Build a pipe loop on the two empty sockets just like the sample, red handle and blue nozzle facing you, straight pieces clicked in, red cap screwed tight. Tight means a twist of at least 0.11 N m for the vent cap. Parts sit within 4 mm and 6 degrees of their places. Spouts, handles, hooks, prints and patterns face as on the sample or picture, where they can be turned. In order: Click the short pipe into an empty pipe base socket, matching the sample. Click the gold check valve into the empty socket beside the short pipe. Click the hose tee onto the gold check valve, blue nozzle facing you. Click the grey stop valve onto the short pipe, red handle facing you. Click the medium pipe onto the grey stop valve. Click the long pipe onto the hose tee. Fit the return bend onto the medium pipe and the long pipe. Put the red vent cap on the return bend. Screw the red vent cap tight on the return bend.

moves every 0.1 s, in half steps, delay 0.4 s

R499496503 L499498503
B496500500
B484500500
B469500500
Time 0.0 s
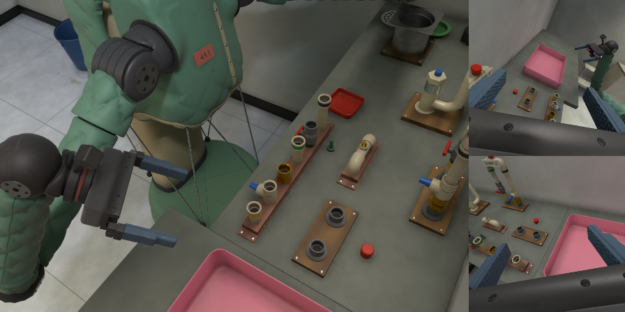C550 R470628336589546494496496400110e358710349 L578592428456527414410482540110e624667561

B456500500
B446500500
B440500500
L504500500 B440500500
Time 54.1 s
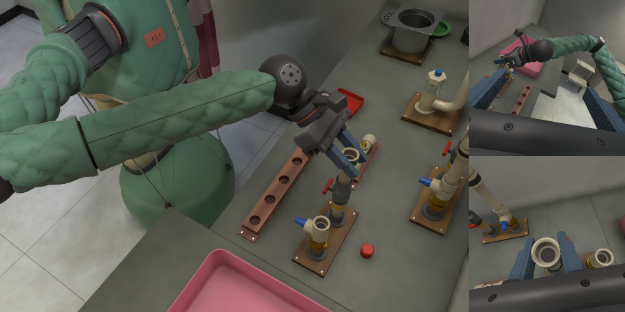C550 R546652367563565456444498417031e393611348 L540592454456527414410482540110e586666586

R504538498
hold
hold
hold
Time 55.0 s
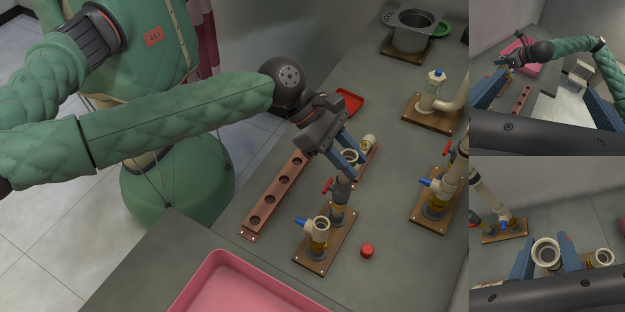C550 R546652368563564456444498417031e393611348 L541592454456527414410482540110e586667586

R496492504500500500521
hold
R498494505
hold
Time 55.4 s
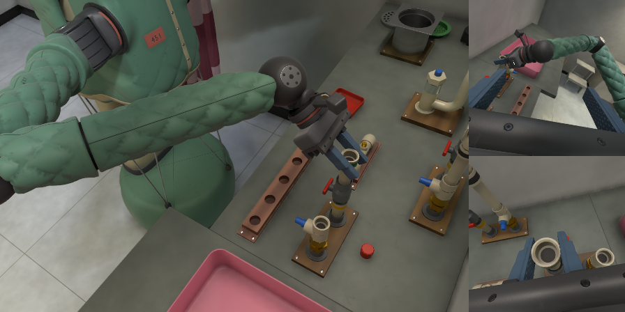C550 R546652367563565456444498417031e393611348 L541592453456527414410481540110e586666586

hold
hold
R498498501
hold
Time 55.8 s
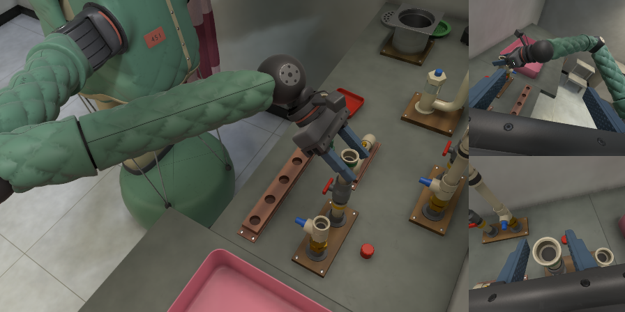C550 R546652368563564456444498417052e393611348 L540592454456527414410482540110e586666586

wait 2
R491480509
R481460516
R470434524e487476506
R461420533500498500500e482470509
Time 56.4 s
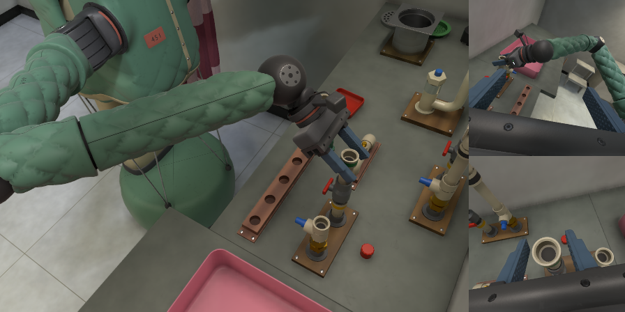C550 R546652368563565456444498417052e393611348 L540592453456527414410482540110e586666586

R455410545e480468510
R452416556500498500500e482472509
R453434566500496500500e487474509
R455456579502494499500e494478510
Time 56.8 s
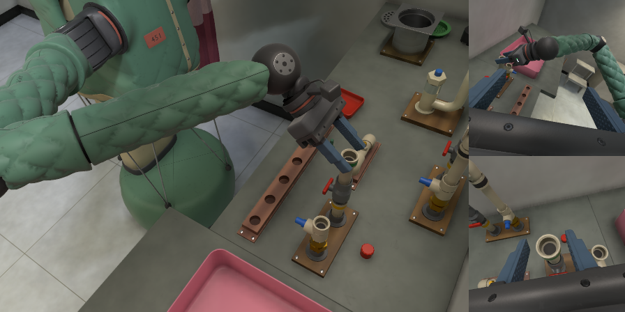C550 R543645370563565456444498417052e390609349 L541592453456527414410482540110e586666586

R464492588502494499500
R474528591500494500500
R490552592500494500500
R502562589500494500500e557498503
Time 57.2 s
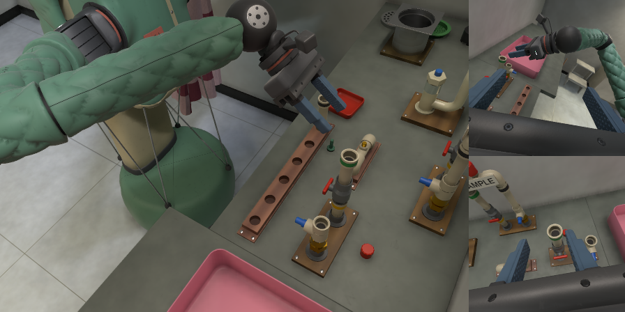C550 R533629381564564458446498416052e384602351 L540592454456527414410482540110e586666586

R513566588500494500500e570496505
R519562587500494500500e580498507
R526560588502492499500e590502510
R532560585502492499500e596506512
